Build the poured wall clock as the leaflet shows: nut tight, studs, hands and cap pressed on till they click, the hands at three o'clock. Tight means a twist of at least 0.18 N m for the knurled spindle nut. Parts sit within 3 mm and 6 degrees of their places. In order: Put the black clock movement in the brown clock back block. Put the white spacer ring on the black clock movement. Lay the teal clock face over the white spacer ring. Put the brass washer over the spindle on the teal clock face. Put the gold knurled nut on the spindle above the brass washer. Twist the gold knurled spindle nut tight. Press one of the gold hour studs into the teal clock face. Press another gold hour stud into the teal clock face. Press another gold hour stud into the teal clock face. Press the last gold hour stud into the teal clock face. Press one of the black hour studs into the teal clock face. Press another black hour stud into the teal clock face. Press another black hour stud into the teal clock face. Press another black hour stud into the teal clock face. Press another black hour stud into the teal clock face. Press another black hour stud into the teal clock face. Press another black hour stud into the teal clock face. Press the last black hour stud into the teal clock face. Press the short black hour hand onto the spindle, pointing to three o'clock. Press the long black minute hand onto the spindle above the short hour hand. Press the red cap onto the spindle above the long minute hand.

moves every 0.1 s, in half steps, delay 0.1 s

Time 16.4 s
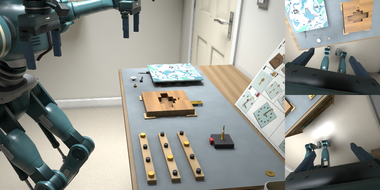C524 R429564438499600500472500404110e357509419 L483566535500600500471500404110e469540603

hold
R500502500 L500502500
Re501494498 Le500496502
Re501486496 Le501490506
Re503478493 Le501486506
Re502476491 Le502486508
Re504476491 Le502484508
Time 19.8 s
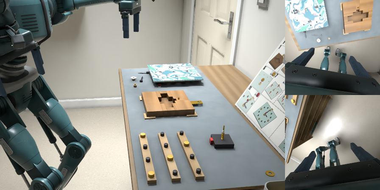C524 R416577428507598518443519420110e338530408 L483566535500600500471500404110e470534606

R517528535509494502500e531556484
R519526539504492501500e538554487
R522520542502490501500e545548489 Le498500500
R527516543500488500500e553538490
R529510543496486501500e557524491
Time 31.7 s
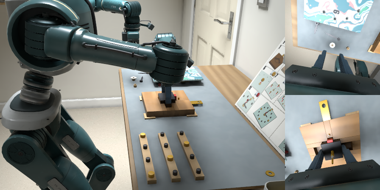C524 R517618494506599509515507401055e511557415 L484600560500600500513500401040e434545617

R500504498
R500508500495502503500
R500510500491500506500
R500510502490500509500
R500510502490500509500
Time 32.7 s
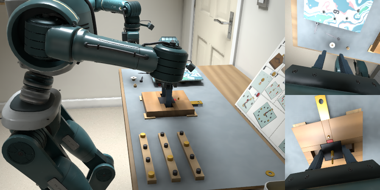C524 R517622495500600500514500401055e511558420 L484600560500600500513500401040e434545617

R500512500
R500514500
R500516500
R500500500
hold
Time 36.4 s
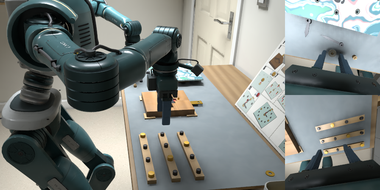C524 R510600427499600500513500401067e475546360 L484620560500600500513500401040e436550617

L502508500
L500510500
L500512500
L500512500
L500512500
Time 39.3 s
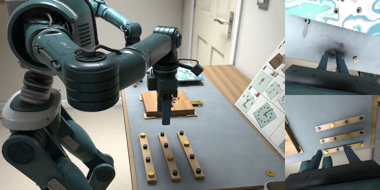C524 R510600427499600500513500401067e475546360 L485622560500600500512500401025e437550617

L514464474
L528464446
L541466421
L548470407
L551474402e619506439
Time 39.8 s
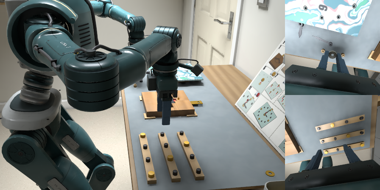C524 R510600427499600500513500401067e476546360 L490613550500600500512500401025e449551613

L553478401e612496433
L552482399e603500422
L550482400e591502417
L550484400e582502411
L550486400e573500407
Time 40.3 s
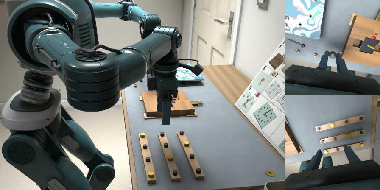C524 R510600427499600500513500401067e476546360 L504607522499600500512500401025e479552594

L550492400e562496407
L549496404
L540504425
L527510448
L514510474
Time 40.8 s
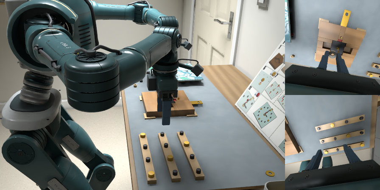C524 R510600427499600500513500401067e476547360 L517605496499600500512500401024e496551567

hold
hold
hold
hold
L498502499
L496504499
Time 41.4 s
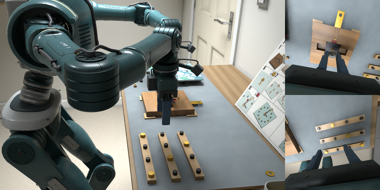C524 R510600427499600500513500401067e475547360 L518606494500600500512500401024e496552566

L496508501
L500512500
L500512500500498500500
L500512500
L500512500
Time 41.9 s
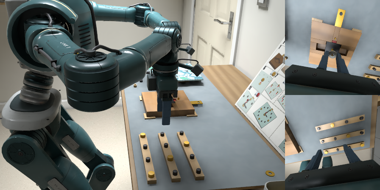C524 R510600427499600500513500401067e475547360 L517609493500600500512500401024e496553566

L500512500
L500510500
L500510500
L500512500
L500512500
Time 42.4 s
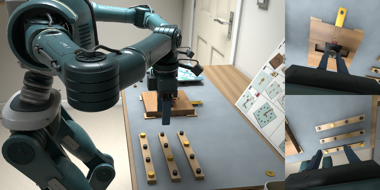C524 R510600427499600500513500401067e475547360 L517612494500600500513500401024e496554566

L500512500
L500512500
L500500500
hold
hold
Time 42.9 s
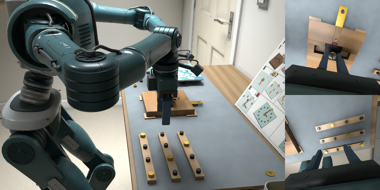C524 R510600427499600500513500401067e475547360 L517614494500600500513500401024e495556566

hold
hold
hold
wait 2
L500504500
hold
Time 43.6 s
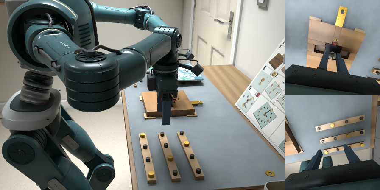C524 R510600427499600500513500401067e475547360 L517613493500600500513500401024e495555566

L498506500
hold
L498504500
hold
L498504500
hold
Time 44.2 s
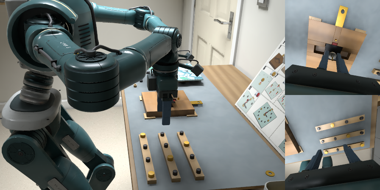C524 R510600427499600500513500401067e475547360 L518614494500600500513500401024e495556566

hold
L498504500
hold
hold
L500502500
L500504500
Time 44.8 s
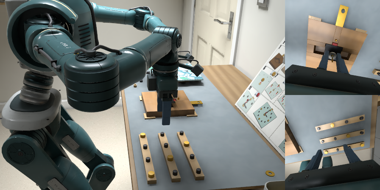C524 R510600427499600500513500401067e475547360 L517615494500600500513500401024e495556566

hold
L500504500
L500504500
L498504500
L498504499
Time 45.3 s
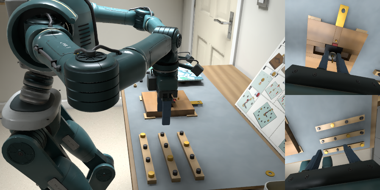C524 R510600427499600500513500401067e475547360 L518616494500600500513500401024e495557566

L498506500
hold
hold
L498502499
L498504499
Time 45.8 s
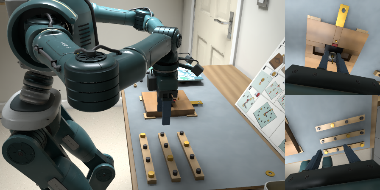C524 R510600427499600500513500401067e475547360 L518617494500600500513500401024e495557566

hold
L498502500
L498502500
L498504500
L498504500
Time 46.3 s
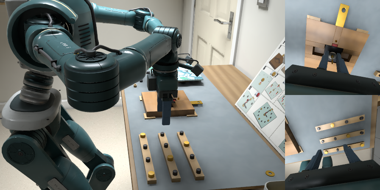C524 R510600427499600500513500401067e475547360 L518617494500600500513500401024e495557566

L498504500
L498506499
hold
L498504500
hold
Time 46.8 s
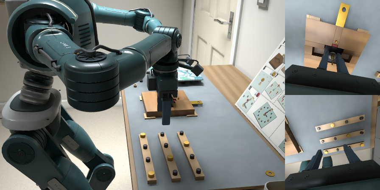C524 R510600427499600500513500401067e475547360 L518618494500600500513500401024e495558566

L498504500
hold
L498506500
hold
L500504500
hold
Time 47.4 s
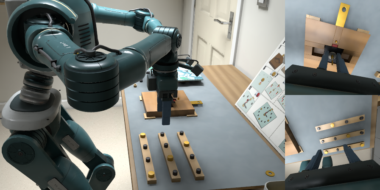C524 R510600427499600500513500401067e475547360 L518618494500600500513499401024e495558566

hold
hold
L498504500
hold
L500504500
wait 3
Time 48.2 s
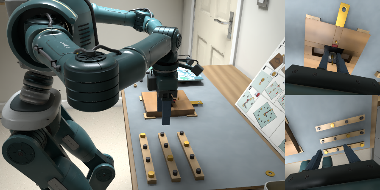C524 R510600427499600500513500401067e475547360 L518618494500600500513500401024e495558566

hold
L498504500
L499504502
L501504504
hold
L500506502
L502504500502500500500
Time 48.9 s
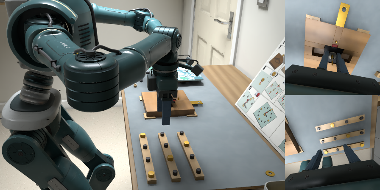C524 R510600427499600500513500401067e475547360 L518618494500600499513499401024e495558566

L502504501
hold
hold
L500504502
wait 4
L500504502500500500500
L500504500
L499504496
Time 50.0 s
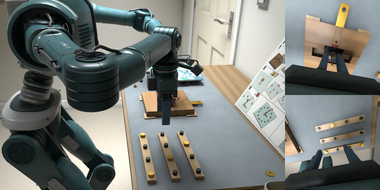C524 R510600427499600500513500401067e475547360 L518619494500600500513500401024e495558566

L497504497
L496504499
L496504499
L496504499
L494504501
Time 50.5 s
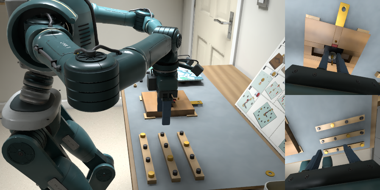C524 R510600427499600500513500401067e476547360 L518619493500600500513500401024e495558566

L492504502
L493504504500500502500
hold
L495506503
L497506503
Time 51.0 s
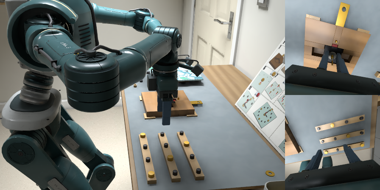C524 R510600427499600500513500401067e475547360 L517619494501600499513499401024e495558566

L500506502
hold
L500504502
L499504502500498500500
hold
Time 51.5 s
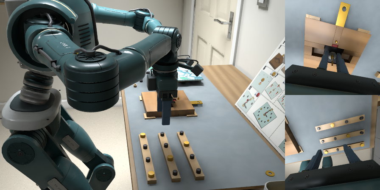C524 R510600427499600500513500401067e475547360 L518619494500600499513500401024e495558566

L500504500
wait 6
L500504502
L502504501
L505504503
L507504503
